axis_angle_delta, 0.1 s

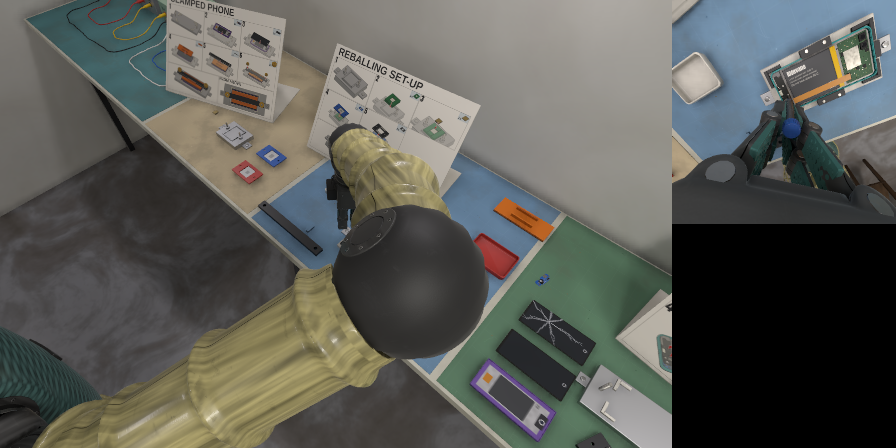R 728 -327 98, 0 0 -100, -86 -51 0, 8. Base. Camera 218 -550 856, 52 26 -81, 44 -90 -1

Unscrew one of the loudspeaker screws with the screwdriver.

position: -0.2 -0.2 0.0; rotation: 0.00 0.00 1.00 9.5; gripper: 0.6
base: 0.0 0.0 0.0
